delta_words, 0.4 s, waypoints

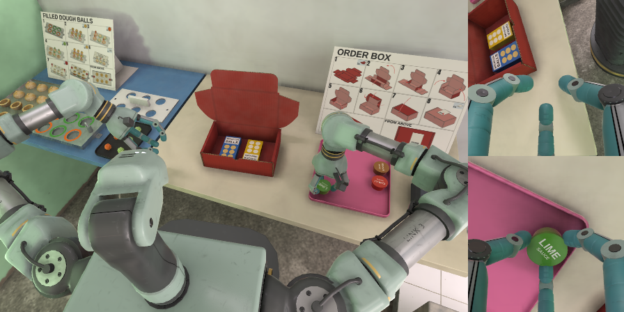R 212 762 518, 0 100 0, -91 0 41, 40, tips 0 -27 146, 25 15 146, -24 14 146. L -283 620 596, 66 75 -7, -16 5 -99, 34, tips 0 25 147, 22 -12 146, -22 -12 146. Base. Camera 1593, -6 76 65, 100 8 0

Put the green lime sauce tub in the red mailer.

R left 23 up 81 away 21 tipaway 0 close 14t500512495i485490494m513492494 L right 0 tipaway 0 open 1t500500500i501500500m499500500 B500500500
